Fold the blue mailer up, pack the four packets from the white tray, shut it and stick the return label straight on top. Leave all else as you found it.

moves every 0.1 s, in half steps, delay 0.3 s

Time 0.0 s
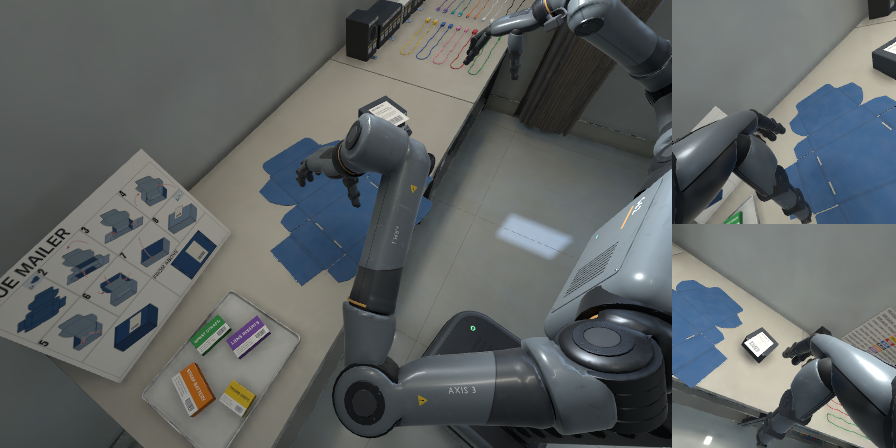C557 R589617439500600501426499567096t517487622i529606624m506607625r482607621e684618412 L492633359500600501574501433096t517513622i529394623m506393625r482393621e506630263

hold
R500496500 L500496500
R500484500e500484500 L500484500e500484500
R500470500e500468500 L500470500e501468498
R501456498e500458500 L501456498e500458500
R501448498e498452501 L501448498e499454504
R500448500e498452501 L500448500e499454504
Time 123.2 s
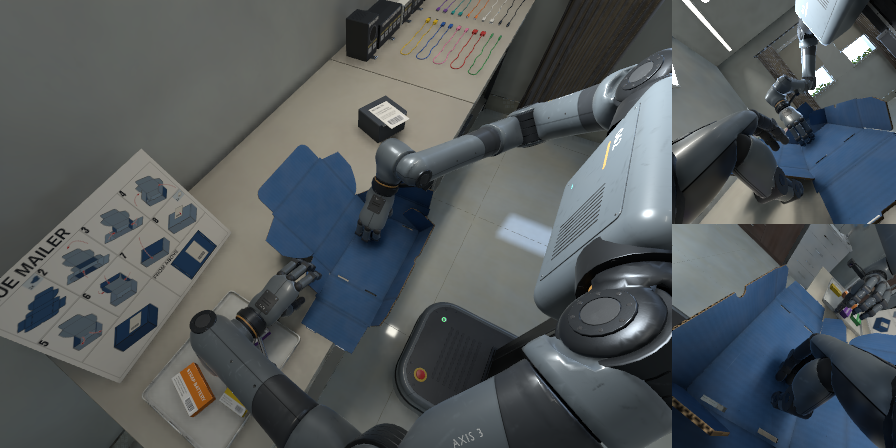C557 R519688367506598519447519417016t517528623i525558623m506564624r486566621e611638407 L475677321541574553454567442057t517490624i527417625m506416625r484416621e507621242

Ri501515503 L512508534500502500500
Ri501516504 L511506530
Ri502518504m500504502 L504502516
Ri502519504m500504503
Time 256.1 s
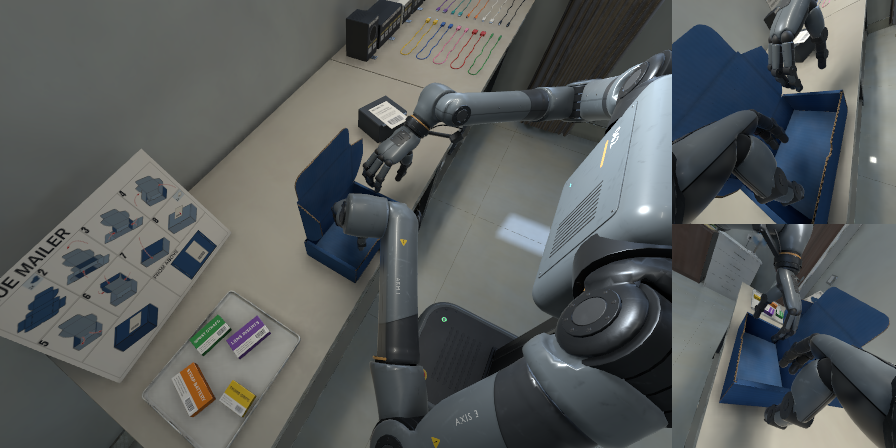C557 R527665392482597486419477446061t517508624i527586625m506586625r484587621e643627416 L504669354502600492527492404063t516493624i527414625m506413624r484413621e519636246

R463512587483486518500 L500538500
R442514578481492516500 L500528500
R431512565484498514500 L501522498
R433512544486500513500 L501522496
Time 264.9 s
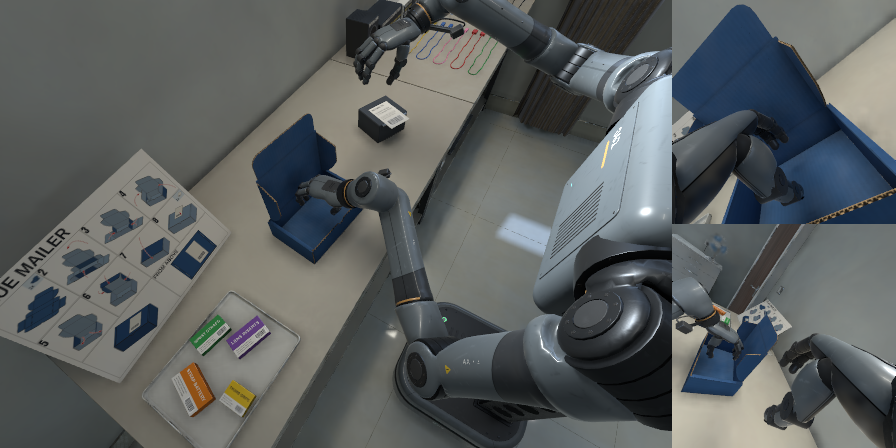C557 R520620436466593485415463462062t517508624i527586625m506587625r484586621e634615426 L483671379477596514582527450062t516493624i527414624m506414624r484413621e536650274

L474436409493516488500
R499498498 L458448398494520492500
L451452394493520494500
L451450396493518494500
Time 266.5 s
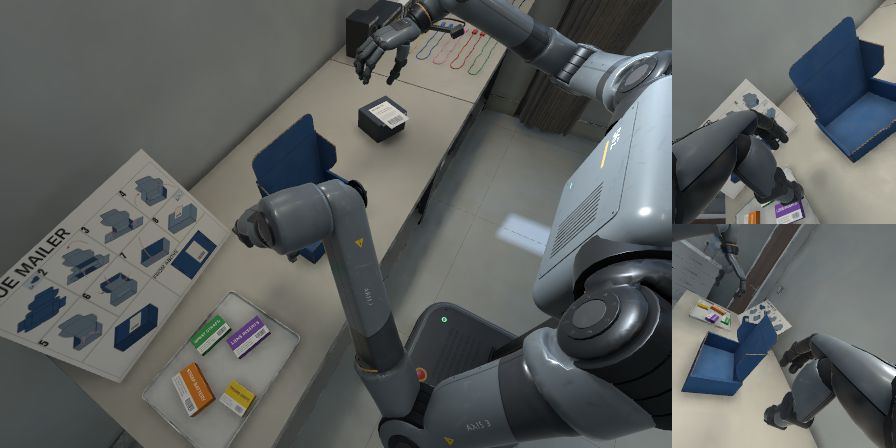C557 R520620436466593485415463462062t517508624i527586625m506587625r484586621e634615426 L466630325501600500575499434062t516493624i527414624m506414624r484413621e523641253

hold
L501500498
hold
hold
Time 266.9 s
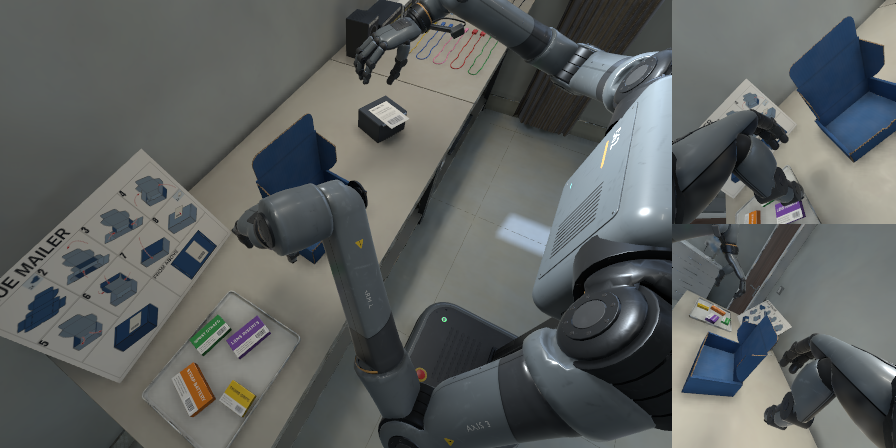C557 R520620435466593485415463462062t517508624i527586625m506587625r484586621e634615426 L466630324501600500575499434062t516493624i527414624m506414624r484413621e523641253

R502502501 L500502500
R502510501e502510499 L500510500e498506493
R500522500e500524500 L500522500e497520495
R498534499e500536500 L500534500e498536499
R498546499e501544498 L500544500e502544499
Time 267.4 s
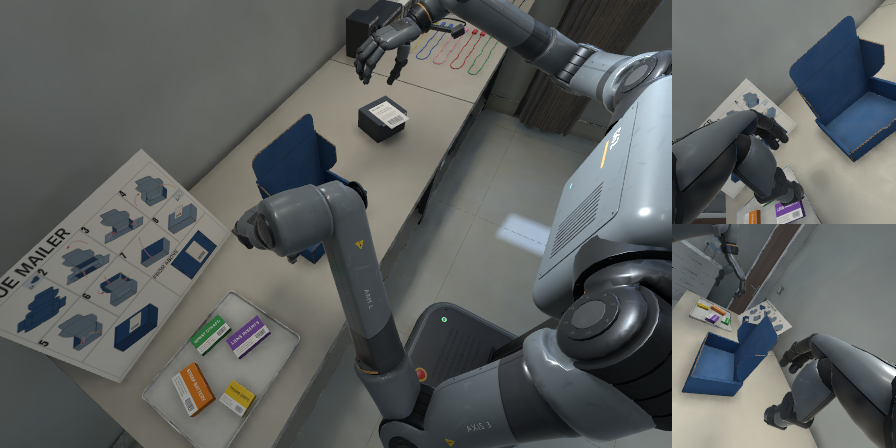C557 R520620435466593485415463462062t517508624i527586625m506587625r484586621e635615426 L466631324501600500575499434062t516493624i527414624m506414624r484413621e523641253

R500556500e503548497 L500554500e507546496
R502548501e502544499 L500548500e505544497
R502542501e502542501 L502542501e500542500
R502540501e502542501 L499540502e500542500
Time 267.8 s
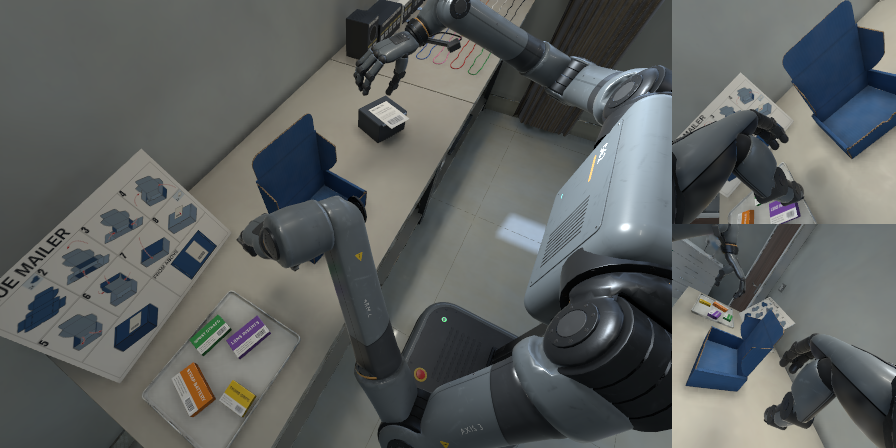C557 R520631435466593485415463462062t517508624i527586625m506587625r484586621e635624426 L466641324501600500575499434062t516493624i527414624m506414624r484413621e523650252

R500542500e500542500 L500542500e500540500
R500540500e500540500 L500540500e500540500
R500538500e500540500 L500540500e500540500
R500538500e500540500 L500538500e500540500
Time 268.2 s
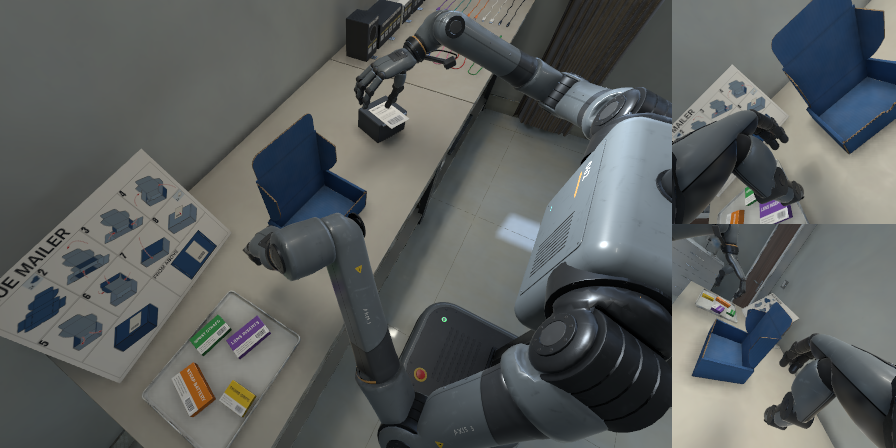C557 R520639435466593485415463462062t517508624i527586625m506587625r484586621e635631426 L466650324501600500575499434062t516493624i527414624m506414624r484413621e523657252

R500538500e500540500 L500538500e500540500
R500536500e500538500 L500536500e499538502
R501530498e499536502 L500532500e497538503
R501520498e499528502 L500518500e493528504
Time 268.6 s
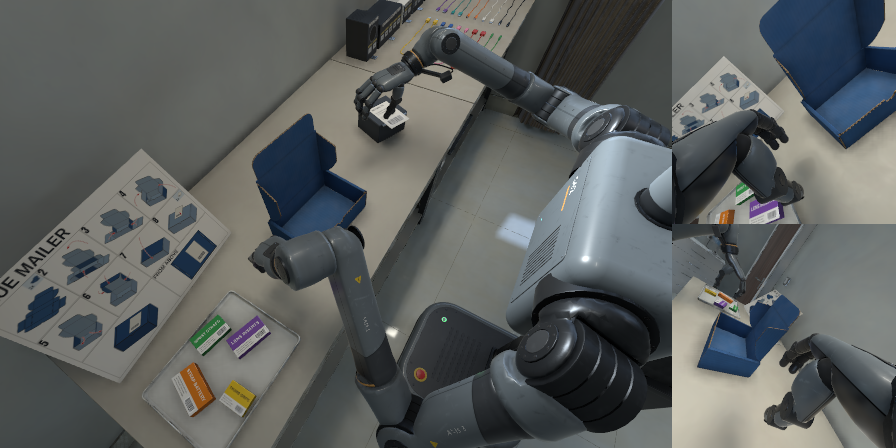C557 R520648435466593485415463462062t517508624i527586625m506587625r484586621e635640425 L466658324501600500575499434062t516493624i527414624m506414624r484413621e523666252

hold
L501500498
hold
hold
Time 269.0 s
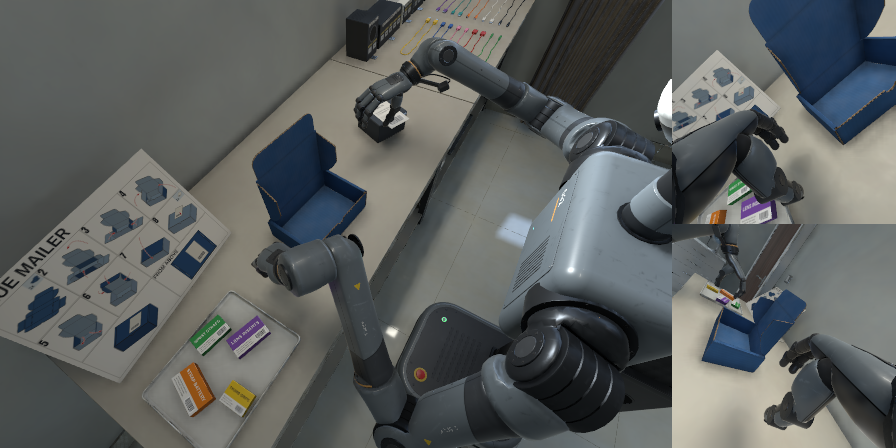C557 R520654435466593485415463463062t517508624i527586625m506587625r484586621e635648426 L466664324501600500575499434062t516493624i527414624m506414624r484413621e523674252

hold
L467504467500474500500t500505499i500495500m500495500r500495500
R500500500 L435508431500448500500t500510499i501490500m500490500r499490500
L424510418500438500500
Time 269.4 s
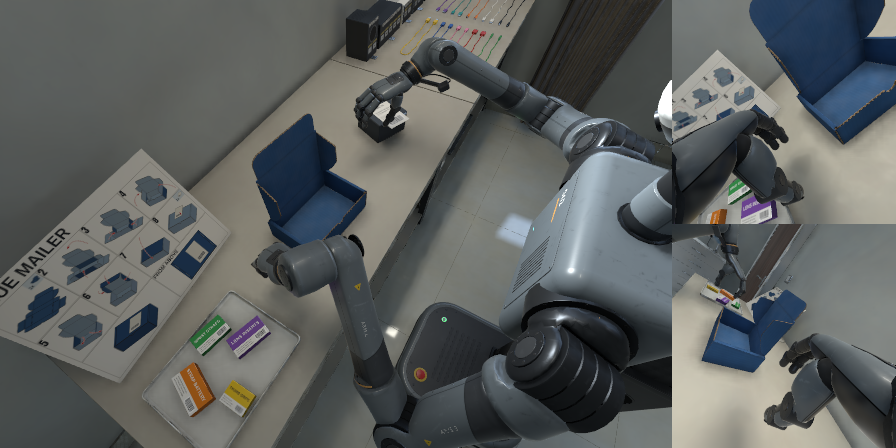C557 R520653435466593485415463462062t517508624i527586625m506587625r484586621e635648426 L466664324501600500575499434062t516493624i527414624m506414624r484413621e522674252

L422510418499438502500t500506500
R498500499 L424510420498438501500
L424508420498438501500
L424506420499438502500
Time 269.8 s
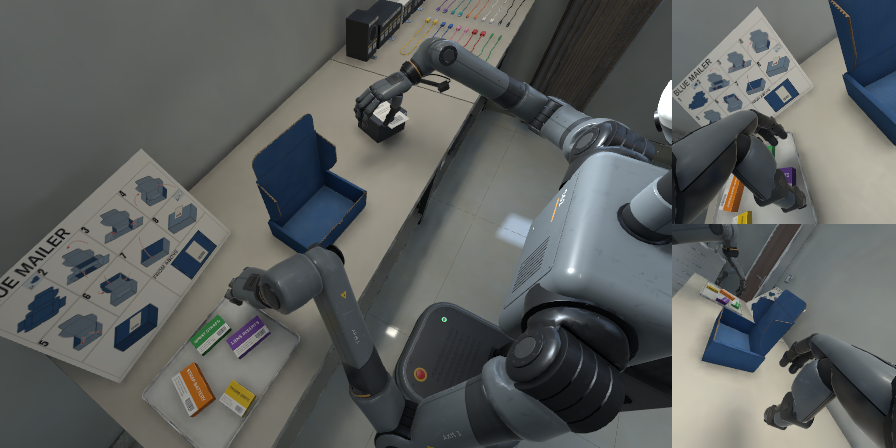C557 R520653435466593485415463462062t517508624i527586625m506587625r484586621e635648426 L453665310501600500594499465080t516502623i528405624m506405624r483404621e523674250

R502500501 L424508420499440502500
L422508420498440501500
L423510422498438501500
L427514425499440502500
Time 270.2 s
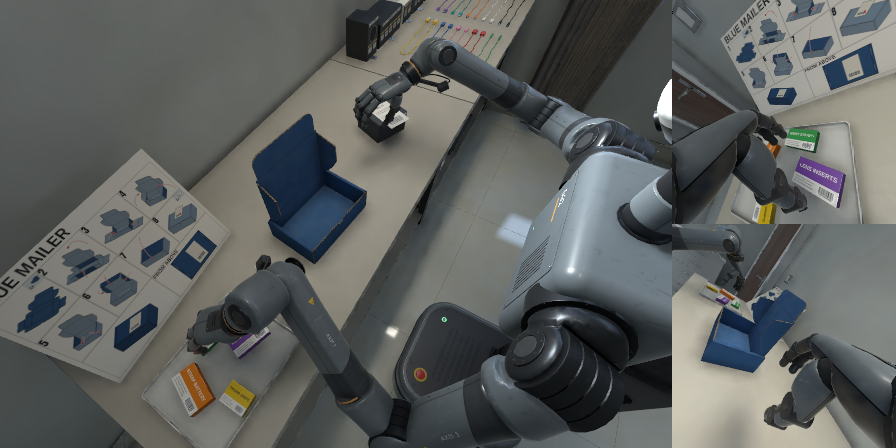C557 R520653435466593485415463463062t517508624i527586625m506587625r484586621e634648426 L434667290501600501599499516082t516503623i528404624m506404624r483404621e518670251

L432520428499446502500
L455538451498464501500e485484502
L479550478498482501500
L494536492
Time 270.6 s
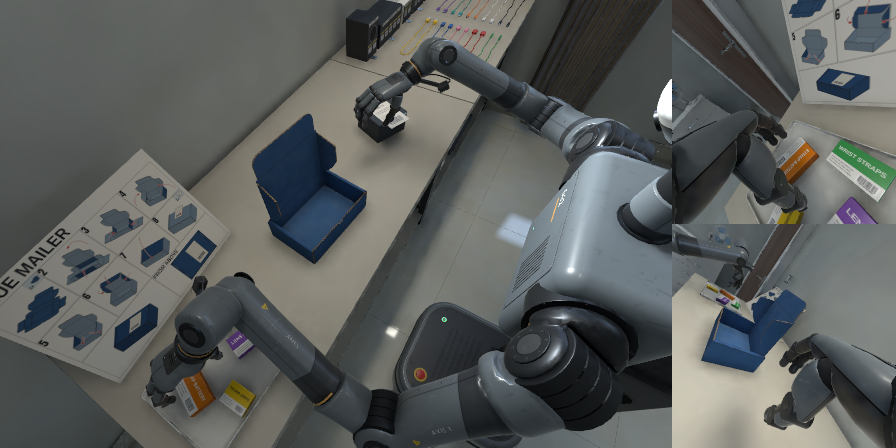C557 R520653435466593485415463462062t517508624i527586625m506587625r484586621e635648426 L418671274501600501582499557082t516503623i528404624m506404624r483404621e511664254

hold
hold
hold
L504516501500498500500
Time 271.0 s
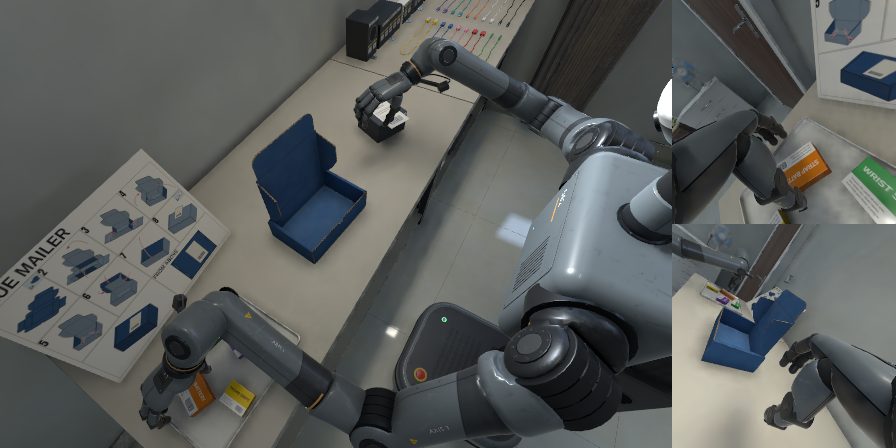C557 R520653435466593485415463462062t517508624i527586625m506587625r484586621e635648426 L415678270501600500577499563082t516503623i528404624m506404624r483404621e511665254

L508532500500496500500
L508536500
L504532501
R498500499 L502530499
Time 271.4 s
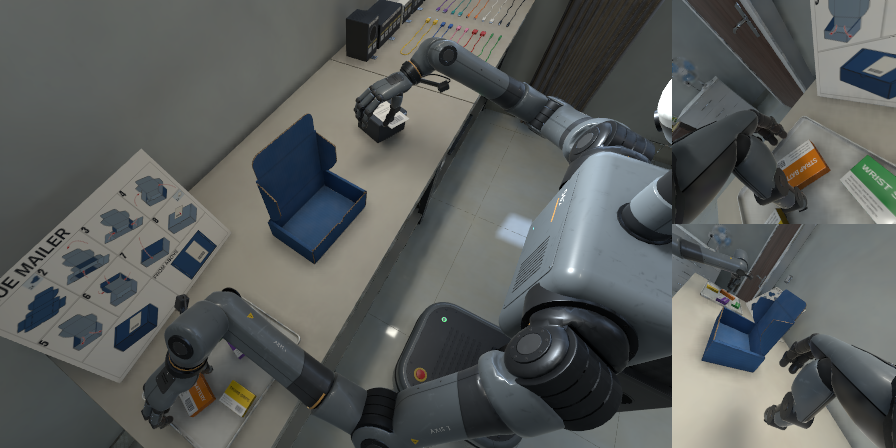C557 R520653435466593485415463462062t517508624i527586625m506587625r484586621e635648426 L416681270500600500577500564082t516503623i528404624m506404624r483404621e513666254

R500500500 L500526500
R500500500 L500516500
L499506502
R500500500
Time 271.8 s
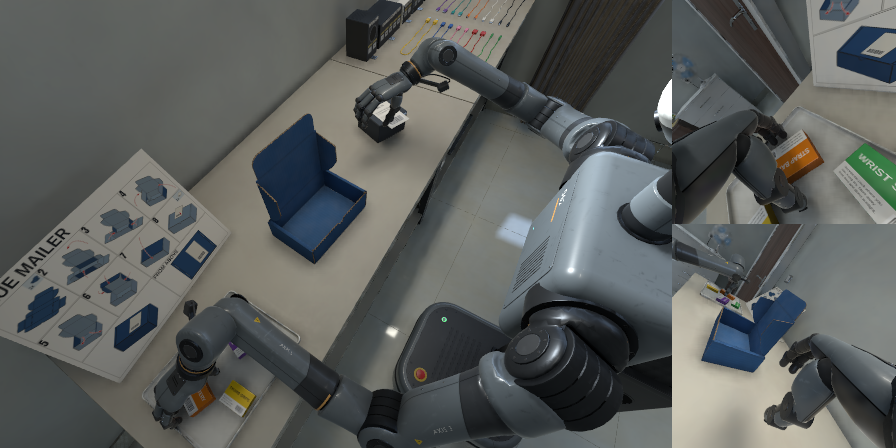C557 R520653435466593485415463462062t517508624i527586625m506587625r484586621e634648426 L416687270500600500576500564082t516503623i528404624m506404624r483404621e515668254

Lm500500501
L500504500t501496501i500505501m500504501r500504500
L500502500t501494500i499507500m500506500r501506500
L500498500m500505500r501506500
Lt500496500i500505500m500505500r501506500
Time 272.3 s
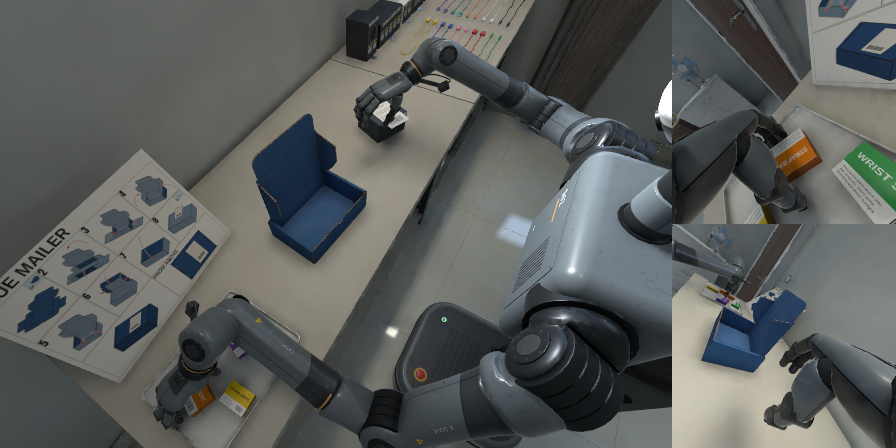C557 R520653435466593485415463462062t517508624i527586625m506587625r484586621e634648426 L416688271500600499576501565082t516503623i528404624m506404624r483404621e515668254

Lt500495500i499506500m500505500r501506500
Lt500495500i499506500m500505500r501506500
Li500505500m500505500r500505500
Lt500496500i499505500m500505500r500505500
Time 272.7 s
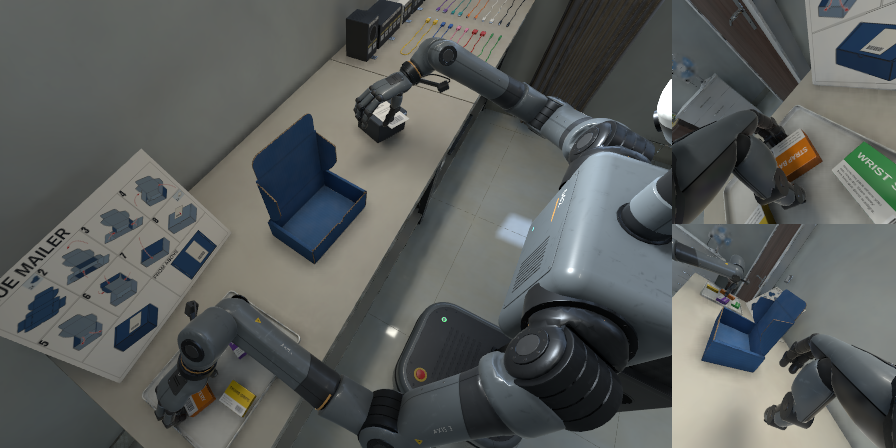C557 R520653435466593485415463462062t517508624i527586625m506587625r484586621e635648426 L416687271500600500576500564068t517496624i527413625m506409624r484412621e515668254

Lt500495500i500505500m500505500r500505500
Li500501500m500505500r500505500
Lt499496500i500499500m500505500r500505500
Lt499496500m500505500r500505500
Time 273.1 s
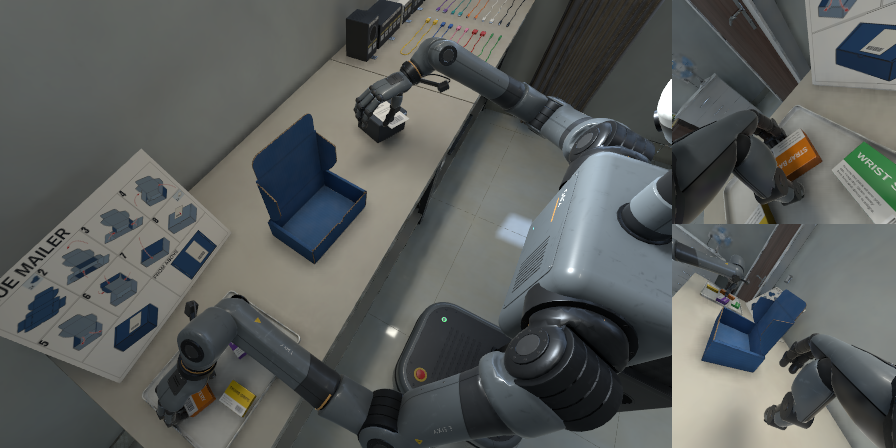C557 R520653435466593485415463462062t517508624i527586625m506587625r484586621e635648426 L416687271500600500576500564056t517490624i527419625m506416624r484418621e515668254

Lt500496500m500505500r500499500
Lt500501500m500505500
Lt500497500i500502500m500501500r500501500
Lt500491499i500505500m500501500r500501500
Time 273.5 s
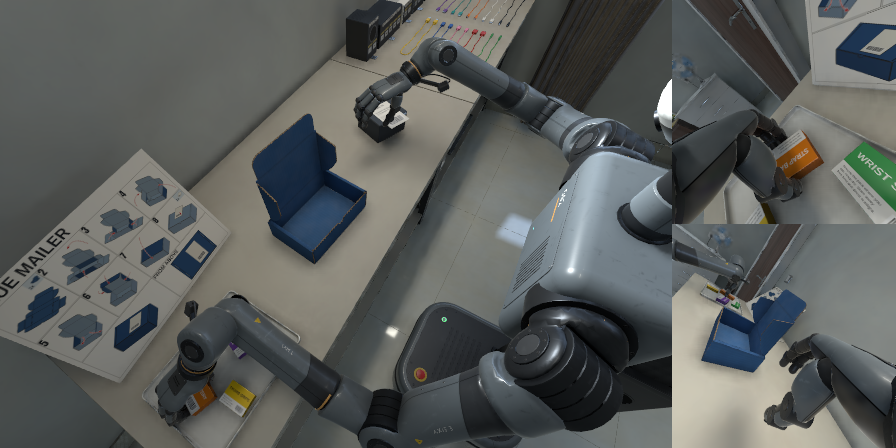C557 R520653435466593485415463462062t517508624i527586625m506587625r484586621e635648426 L416687271500600500576500564051t517487624i527418625m506421624r485422621e515668254

Lt501484498i499508499m500503499r500502500
Lt501484498i499508499m500504499r500502500
L501496498t501483498i499509499m500507499
L501482498r500503500
L500460500
L501434502
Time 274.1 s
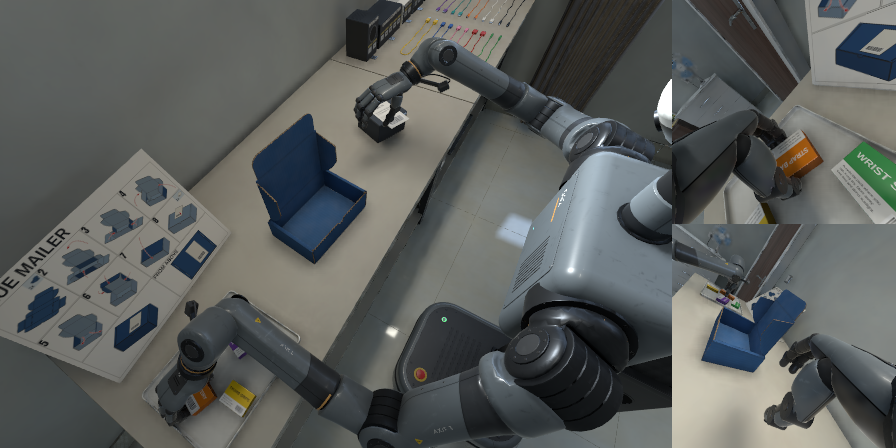C557 R520653435466593485415463462062t517508624i527586625m506587625r484586621e635648426 L416687271500600500576500564047t517485623i526421624m506421625r485421621e515668254

R500500500 L508418508500504500500
L530426535500520500500
L553448566500538500500e510510492
R502498501 L570470587501550498500e521522491
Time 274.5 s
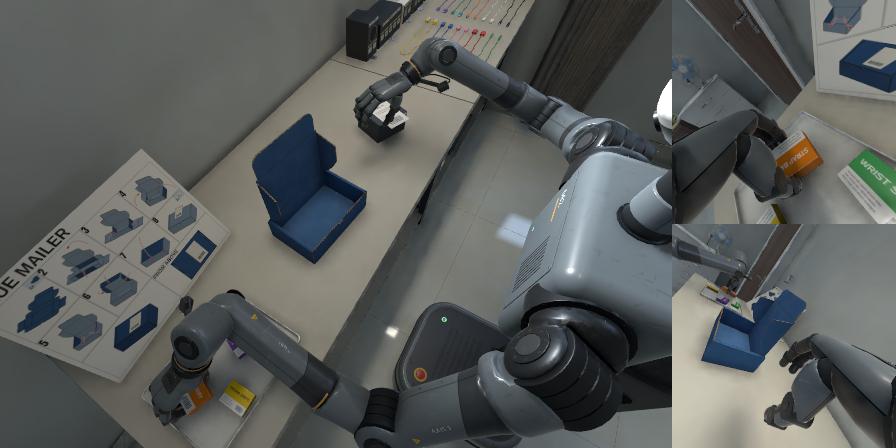C557 R520653435466593485415463462062t517508624i527586625m506587625r484586621e634648426 L417677271500600500577500564047t517485624i526422625m506422625r485422621e512665255

L579486595501556498500e528526497
L580494597501556498500e529526501
L581494600501558498500
L582494598501558498500
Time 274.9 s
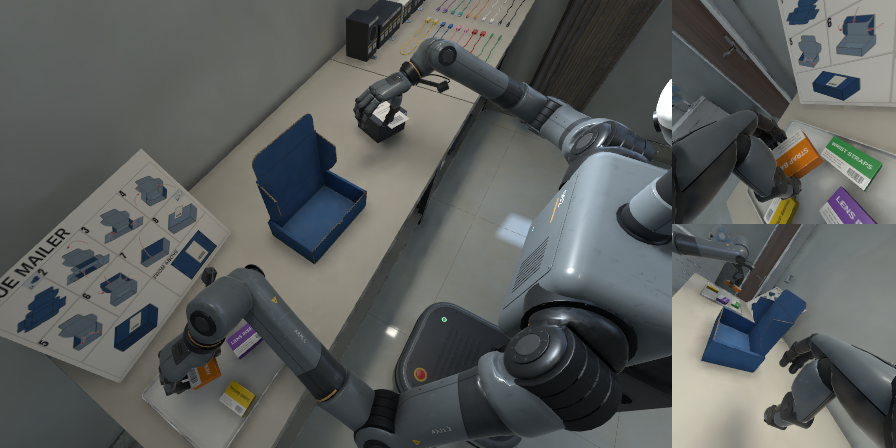C557 R520653435466593485415463462062t517508624i527586625m506587625r484586621e634648426 L427667283500600500590500543047t517485624i526422625m506422625r485422621e514668253

L582494596502558499500
L581494595502556499500
L580494597501556498500
L583494602501554498500
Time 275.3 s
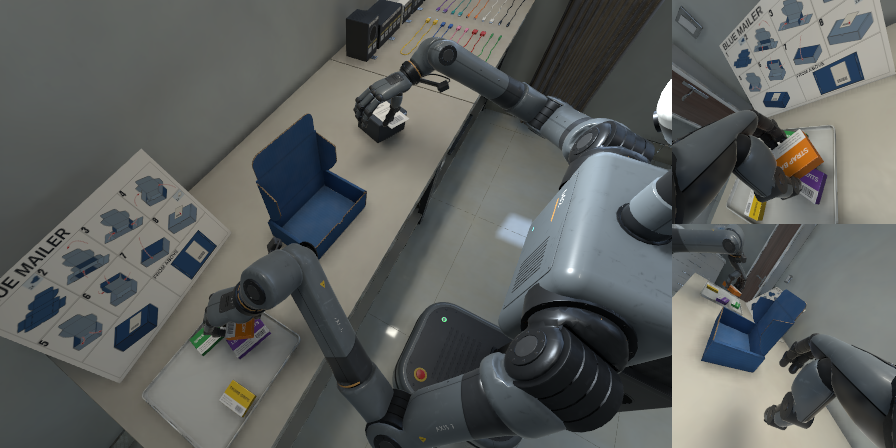C557 R520653435466593485415463462062t517508624i527586625m506587625r484586621e634648426 L444666305500600499600500502047t517485624i526422625m506422625r485422621e520672254

R500500500 L580494599501548498500
L579496601502534499500e494500538
L579498601502520499500
R502500501 L580498599501514498500
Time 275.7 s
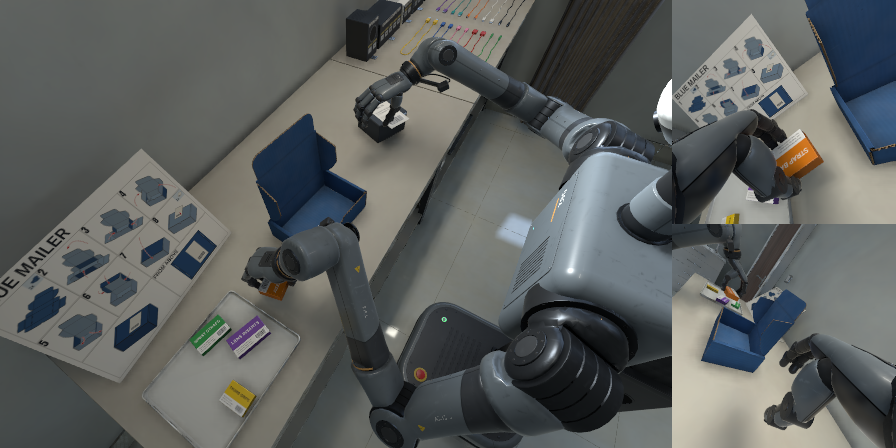C557 R520653435466593485415463462062t517508624i527586625m506587625r484586621e634648426 L462665326500600499592500461047t517485624i526422625m506422625r485422621e521675259

L580498599501510498500
L577498601502508501500
L569500599502508501500
L547502599500506500500
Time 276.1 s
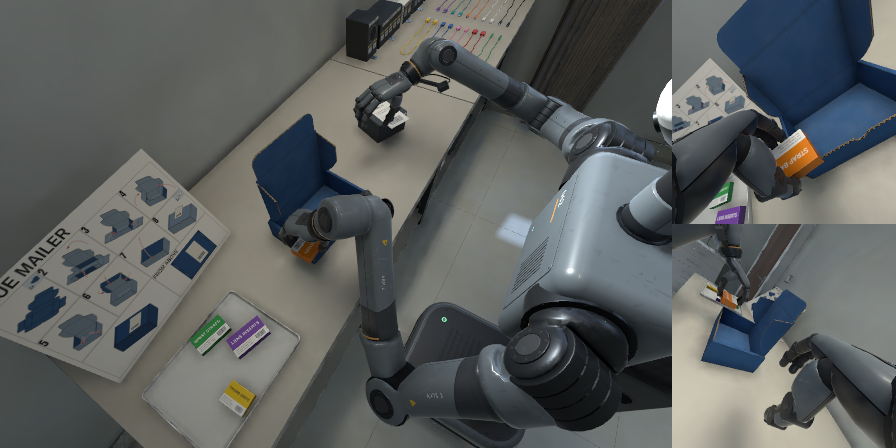C557 R520653435466593485415463462062t517508624i527586625m506587625r484586621e634648426 L479664348500600499583499444047t517485624i526422625m506422625r485422621e520674269

R498500499 L516504597500504500500e480466559
R498500499 L485506589e466454543
L464506573e474458537
L472502542
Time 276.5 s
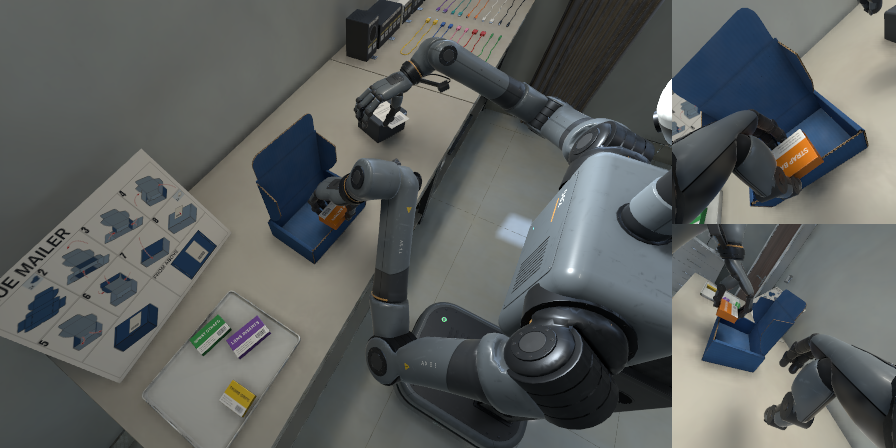C557 R520653435466593485415463462062t517508624i527586625m506587625r484586621e635648426 L493664370500600499580500440047t517485624i526422625m506422625r485422621e521672285

L490500514
hold
hold
L496528499
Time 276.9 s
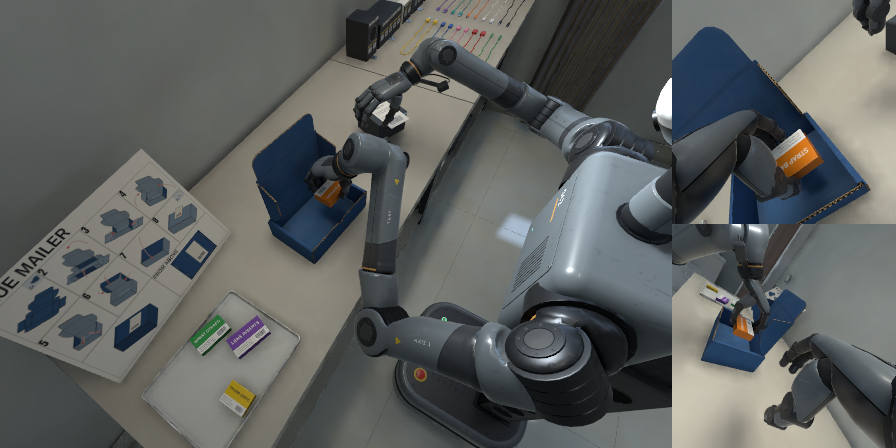C557 R520654435466593485415463463062t517508624i527586625m506587625r484586621e634648426 L489666386500600499579499439047t517485624i526422625m506422625r485422621e516664294

L493556502
L495566505t500484497
L495562505
L495556503
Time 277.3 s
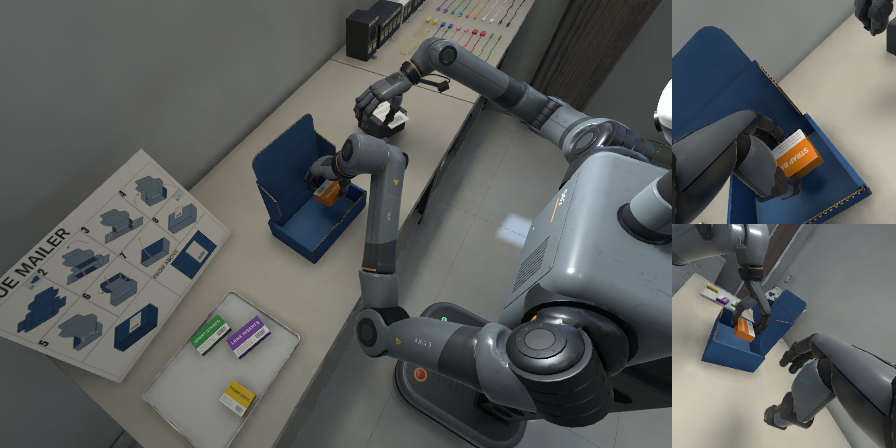C557 R520653435466593485415463462062t517508624i527586625m506587625r484586621e634648426 L489668386500600500579500439047t517485624i526422625m506422625r485422621e516664293

L498546501
L500536500
L500524500
L500512500
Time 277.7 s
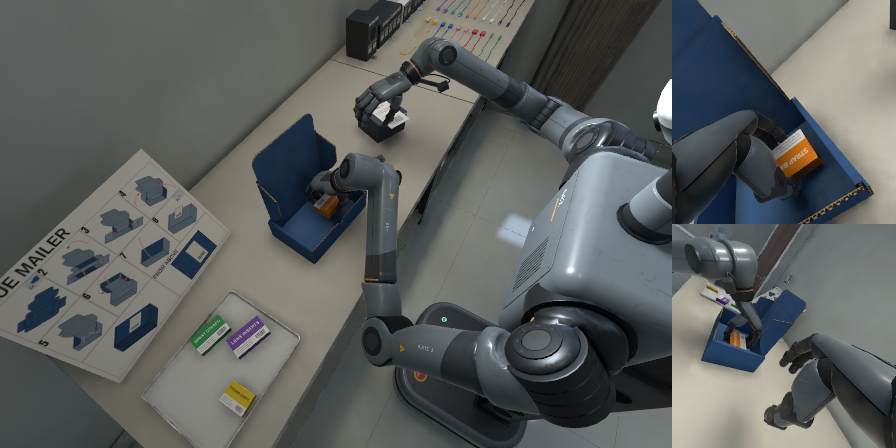C557 R520653435466593485415463462062t517508624i527586625m506587625r484586621e634648426 L487682387500600499579500439047t516486623i526422625m506422625r485422621e519668289

hold
hold
L500500500t500488499i500506500m500505499
Lt500496500i500502500m500502500r500501500
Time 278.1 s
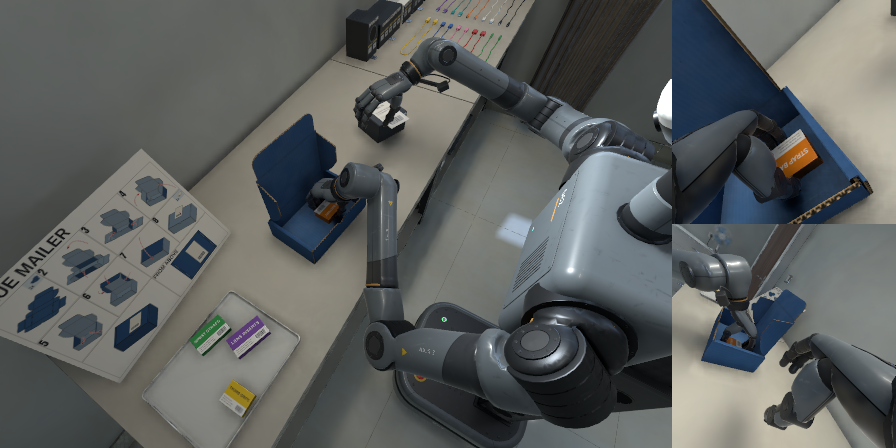C557 R520653435466593485415463462062t517508624i527586625m506587625r484586621e634648426 L487688387500600500579500439047t516486623i526422625m506422625r485422621e520670288

Lt500501500i500499500m500499500r500499500
Lt500501500m500498500r500498500
Lt500501500i500498500m500498500r500497500
Lt500502500i500497500m500497500r500497500
Lt500505500i501494500m500494500r499494500
Lt500510500i501490500m500489500r499490500
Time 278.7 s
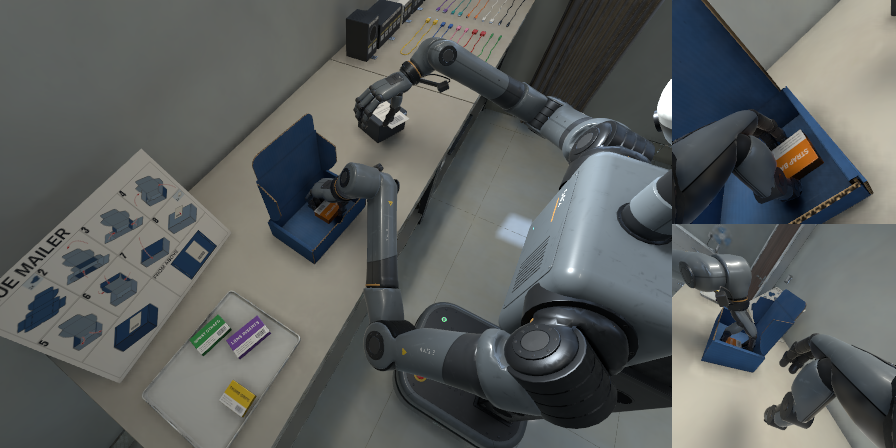C557 R520653435466593485415463462062t517508624i527586625m506587625r484586621e634648426 L487688387500600500579500439051t516488623i527421625m506420625r484420621e520670288

L501500498i501491500m500489500r499490500
Lm500491500
hold
Li500499500
hold
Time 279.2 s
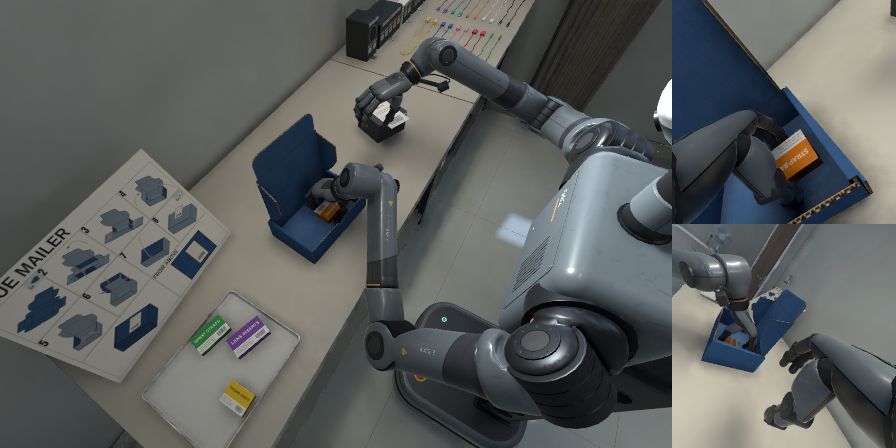C557 R520653435466593485415463462062t517508624i527586625m506587625r484586621e634648426 L487688387500600500579500439069t516496624i527411625m506411625r484410621e520670288

hold
L500496500m500500499
L500480500
L500456500m500501500
L500432500
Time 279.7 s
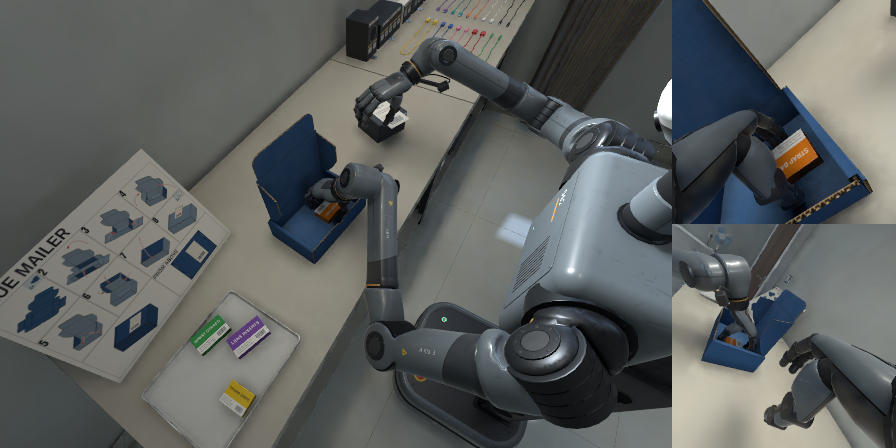C557 R520653435466593485415463462062t517508624i527586625m506587625r484586621e634648426 L487688387500600500579500439074t516499623i528409625m506406625r483408621e520670288

L503414497m500501501e478472521
L515418475m500501500
L526434447
L528460416500502500500
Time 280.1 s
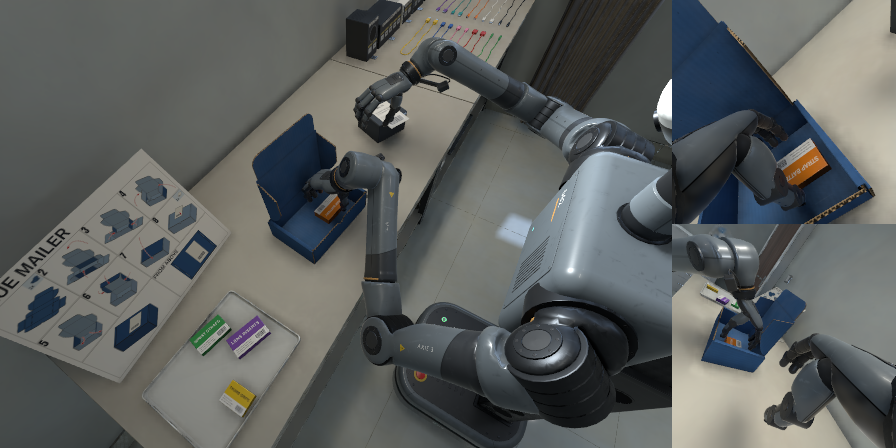C557 R520653435466593485415463462062t517508624i527586625m506587625r484586621e634648426 L487677387500600500579500439074t516498623i528409625m506407624r483408621e518668290

L517482395
L483496390499504498500
L449500396499508498500
L431502401498510499500
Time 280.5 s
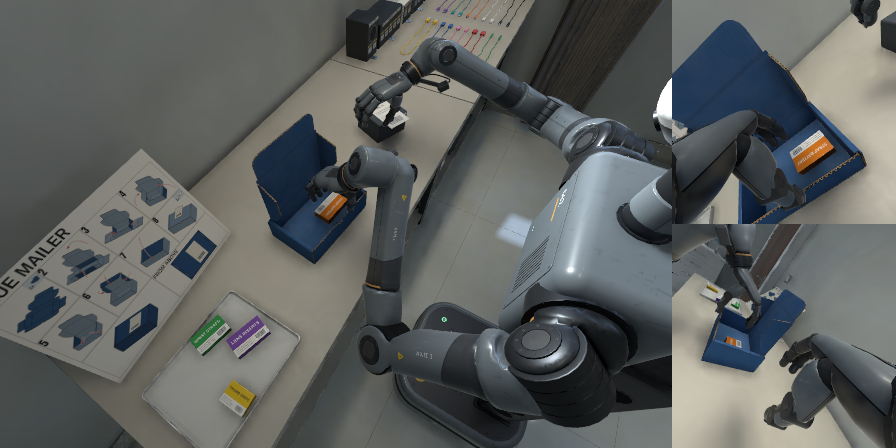C557 R520653435466593485415463463062t517508624i527586625m506587625r484586621e634648426 L492664374499600501579501438073t516498623i528409625m506408624r483408621e517668286

L426502404498508501500
L428502405498508501500
L430502403500512500500
L435502400499526502500
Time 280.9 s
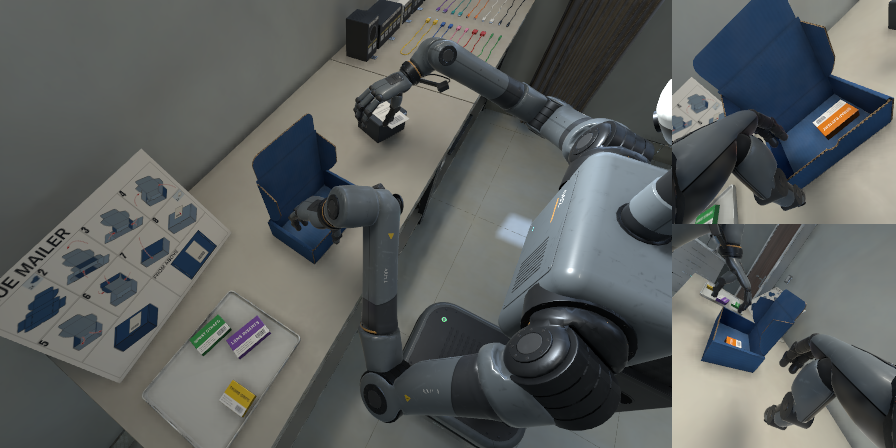C557 R520653435466593485415463462062t517508624i527586625m506587625r484586621e634648426 L481664351500600500575500434073t516498623i528409625m506408624r483408621e518672269

L442504396499538504500
L452506392499550504500
L456508391499558504500
L458508392498558506500
